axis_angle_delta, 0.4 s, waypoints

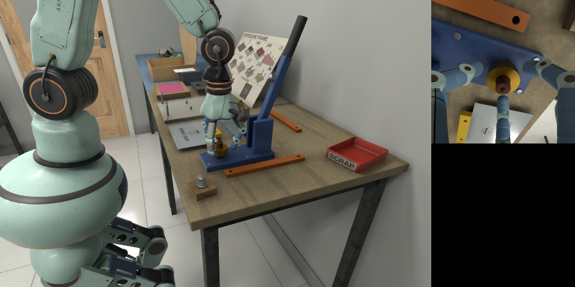R 313 -125 51, -1 1 -100, -98 22 1, 57, tips 0 -37 146, 32 18 147, -32 18 147. Base. Camera 117 -672 374, 28 83 -48, 94 -33 -3

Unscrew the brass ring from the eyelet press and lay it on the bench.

position: 0.0 0.0 -0.6; rotation: -0.47 -0.85 0.23 0.2; gripper: 5.1; thumb: 0.0 0.5 0.0; index: -0.5 -0.2 0.0; middle: 0.5 -0.2 0.0
base: 0.0 0.0 0.0
